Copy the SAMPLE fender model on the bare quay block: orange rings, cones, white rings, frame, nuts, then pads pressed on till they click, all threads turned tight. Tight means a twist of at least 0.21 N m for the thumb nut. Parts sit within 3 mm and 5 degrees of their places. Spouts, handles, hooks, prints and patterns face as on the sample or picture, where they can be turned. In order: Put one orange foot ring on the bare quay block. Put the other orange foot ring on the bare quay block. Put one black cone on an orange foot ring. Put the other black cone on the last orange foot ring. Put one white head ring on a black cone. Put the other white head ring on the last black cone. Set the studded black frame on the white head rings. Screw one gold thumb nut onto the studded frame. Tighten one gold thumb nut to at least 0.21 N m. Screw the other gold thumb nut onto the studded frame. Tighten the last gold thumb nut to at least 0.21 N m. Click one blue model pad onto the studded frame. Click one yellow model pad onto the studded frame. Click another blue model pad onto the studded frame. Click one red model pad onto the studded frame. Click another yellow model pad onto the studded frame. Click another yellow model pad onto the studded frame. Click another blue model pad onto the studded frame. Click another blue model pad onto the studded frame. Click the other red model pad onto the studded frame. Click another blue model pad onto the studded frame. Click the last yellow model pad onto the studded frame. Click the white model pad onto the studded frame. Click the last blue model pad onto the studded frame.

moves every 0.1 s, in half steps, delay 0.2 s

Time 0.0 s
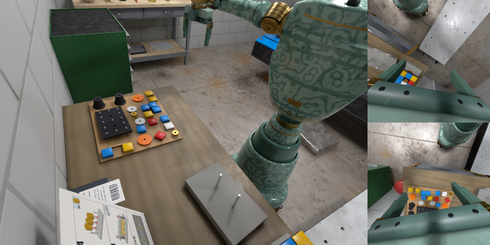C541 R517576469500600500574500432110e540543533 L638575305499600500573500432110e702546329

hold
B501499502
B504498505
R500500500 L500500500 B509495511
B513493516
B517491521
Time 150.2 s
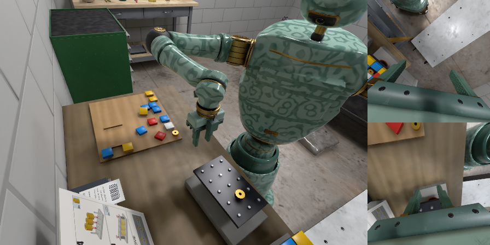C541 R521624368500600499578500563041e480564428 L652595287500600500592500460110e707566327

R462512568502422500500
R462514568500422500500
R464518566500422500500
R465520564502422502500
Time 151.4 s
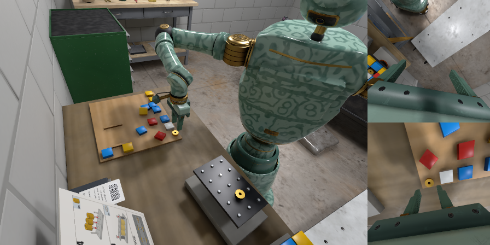C541 R502642402500600500454500589041e484572471 L652595287500600500592500460110e707566327

R500500500
hold
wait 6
R500512500
R500528498
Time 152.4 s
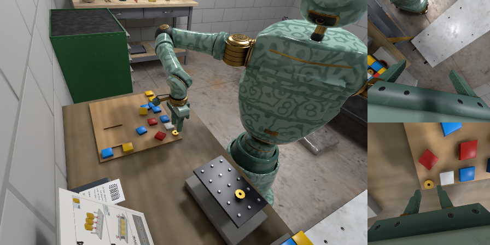C541 R502643402500600500454500589041e484573470 L652595287500600500592500460110e707566327

R498536498
R498536500
R500532502
R500524502
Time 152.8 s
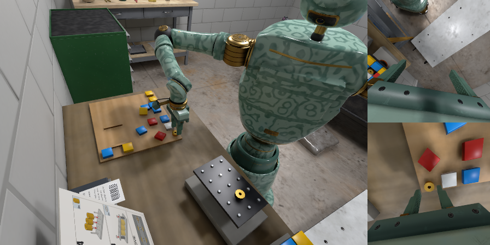C541 R501650402500600500454500589041e483574468 L652595287500600500592500460110e707566327

R500514500
hold
hold
R502498502500500500460
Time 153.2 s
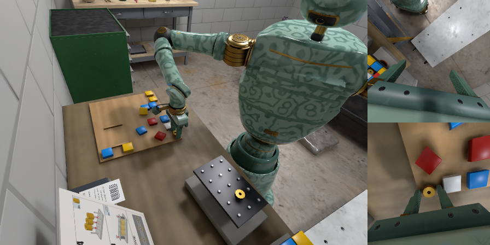C541 R501653402500600500454500589041e483574467 L652595287500600499592500460110e707566327

hold
hold
hold
hold
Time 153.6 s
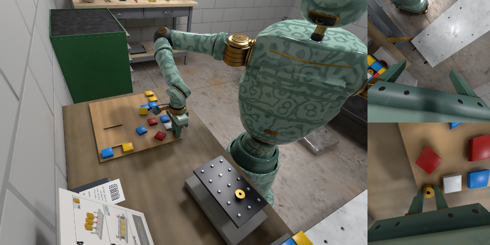C541 R501653402500600500454500589027e483574467 L652595287500600500592500460110e707566327

hold
R500484500
R500468498
R505448494500496500500
R508434485500486500500
R516436468500464500500
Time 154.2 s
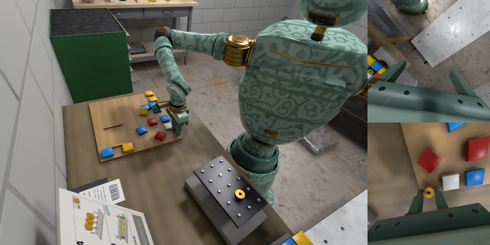C541 R502647402500600500453500588027e483573468 L652595287500600500592500460110e707566327

R526444451500442500500
R531454439500430500500
R533462437500428500500
R533468435500428500500
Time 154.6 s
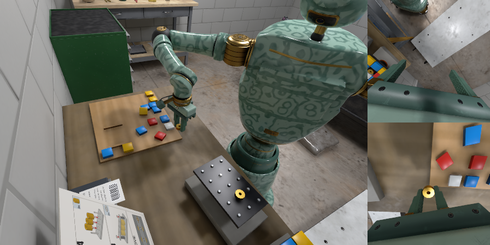C541 R507634390500600500419500559027e480573459 L652595287500600499592500460110e707566327

R536472434500426500500e494494411
R536474432500426500500e498492413
R536476434498428500500e506494414
R534478433498428500500
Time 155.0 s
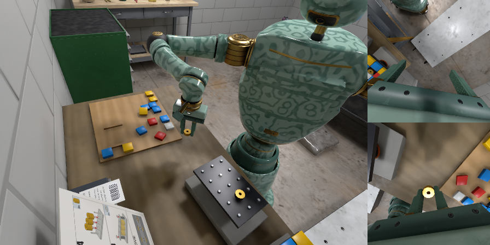C541 R514629377500600501401500515027e479572440 L652595287500600499592500460110e707566327

R534478431498428500500
R536478432500426500500
R536480432500426500500
R536482432498428500500
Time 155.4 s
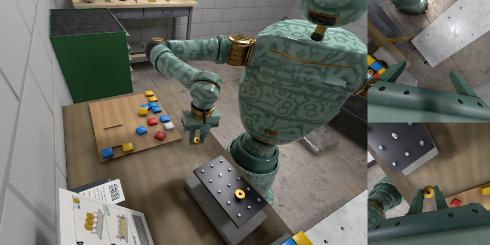C541 R522623361500600501411500455027e481572422 L652595287500600499592500460110e707566327

R536484434498430500500
R533488435498442500500
R531494439500456500500
R523506456500476500500
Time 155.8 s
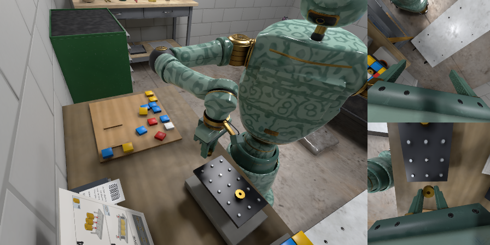C541 R529621346500600500441500419027e488573406 L652595287500600499592500460110e707566327

R513514477498492500500
R505510493
hold
hold
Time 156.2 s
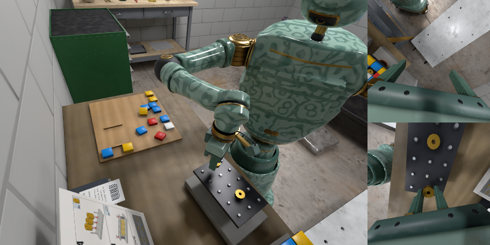C541 R531623341500600500447500415027e491576400 L652595287500600499592500460110e707566327

hold
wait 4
R498498502
hold
hold
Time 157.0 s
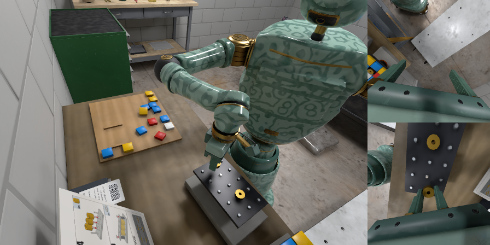C541 R531623341500600500447500415027e491576400 L652595287500600500592500460110e707566327

hold
R513504493
R524508487
R528514483
R524518485
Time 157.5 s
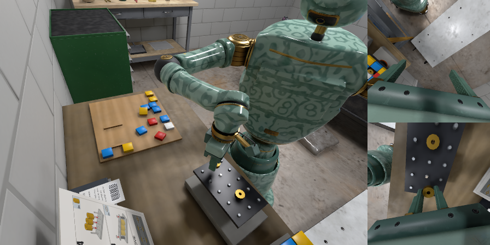C541 R533624340500600500447500415027e493576398 L652595287500600499592500460110e707566327

R515518492
R506516499
R502516500
R500514500
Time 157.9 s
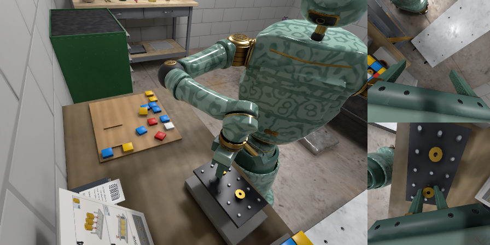C541 R537627338500600500447500415027e495579395 L652595287500600500592500460110e707566327

R500508502
hold
hold
hold
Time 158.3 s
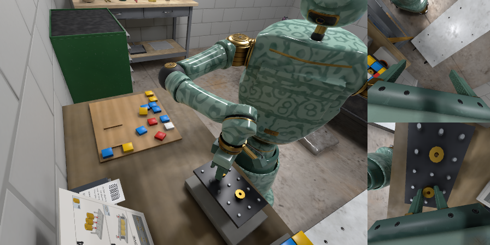C541 R537630338500600500447500415027e495580396 L652595287500600500592500460110e707566327

R502500502500546500500
R502500502500592500500
R502500502500610500500
R502500502500610500500
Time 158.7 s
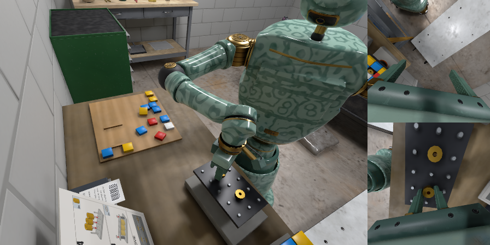C541 R537630338500600500429500430027e495578396 L652595287500600500592500460110e707566327

R502500500500612500500
R502500500500612500500
R502500500500612500500
R502500500500612500500e505466494
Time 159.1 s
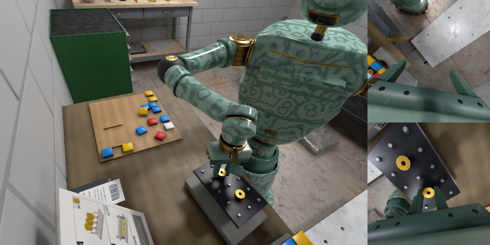C541 R537630338500600500401500515027e495572395 L652595287500600499592500460110e707566327

R502500500500612500500
R502500500500610500500
R500500500500610500500
R500500500500612500500
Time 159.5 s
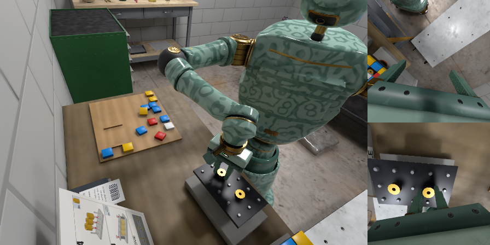C541 R537630338500600500444500583027e495565395 L652595287500600500592500460110e707566327

R500500500500612500500
R500500500500604500500
R500500500500566500500
hold
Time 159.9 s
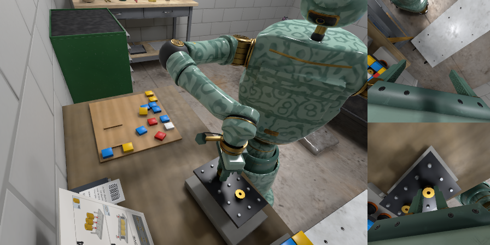C541 R538630337500600500512500599027e497559394 L652595287500600500592500460110e707566327

hold
R500500502500500500500
hold
R500500500500506500500
R500500500500542500500
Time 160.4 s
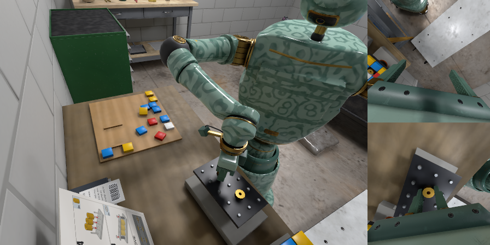C541 R538630337500600500532500595027e497559394 L652595287500600500592500460110e707566327

R498500500500578500500e508470499
R498500500500596500500
R498500500500600502500
R498500500500600502500
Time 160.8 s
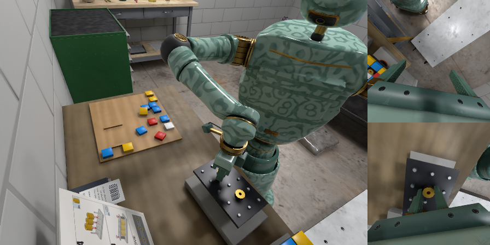C541 R537630337500600500572500570027e498554394 L652595287500600500592500460110e707566327

R498500500500600500500
R498500502500600500500
R498500502500600502500
R498500502500600502500e512478497
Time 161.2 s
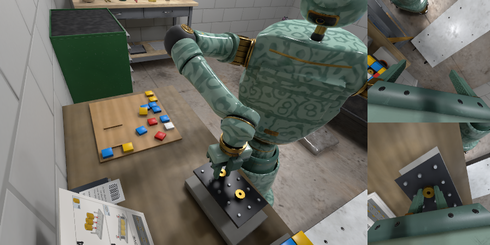C541 R537630337500600500599500512027e501548393 L652595287500600499592500460110e707566327

R498500502500600500500e506486501
R498500502500600500500e502498498
R498500502500600502500e498504500
R498500502500600502500e500500500
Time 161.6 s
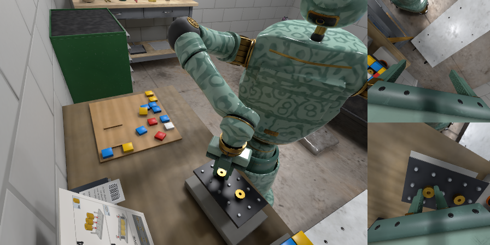C541 R537630337500600500581500441027e502545393 L652595287500600500592500460110e707566327

R498500502500600500500
R500500502500600502500
R500500502500592502500
R500500502500558500500
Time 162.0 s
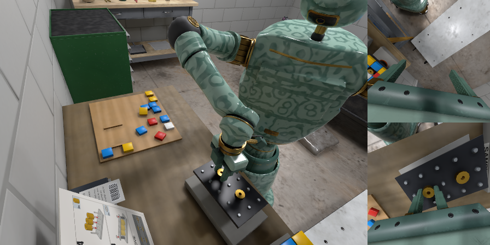C541 R537630337500600500520500402027e504542392 L652595287500600499592500460110e707566327

R498500502500522500500
hold
hold
R500500500500454500512
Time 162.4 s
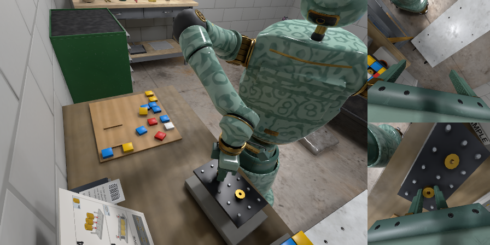C541 R537630337500600500484500401027e506540392 L652595287500600500592500460110e707566327

R500500500500410500500
R500500500500392500500
R500498500500392500500
R502498498500392500500
